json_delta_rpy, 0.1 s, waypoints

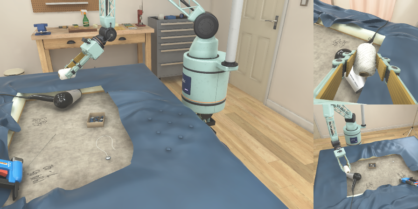R 829 -165 926, 78 23 -58, 29 -96 0, 59. Base. Camera 765 1291 1375, -29 -85 -44, -95 32 -1

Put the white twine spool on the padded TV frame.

{"arm": {"position": {"x": -2.2, "y": -3.5, "z": 0.1}, "rotation": {"roll": -0.1, "pitch": -0.1, "yaw": -0.3}, "grip": 0.31}, "base": {"forward": 0.7, "left": -0.3, "turn_left": 0.0}}
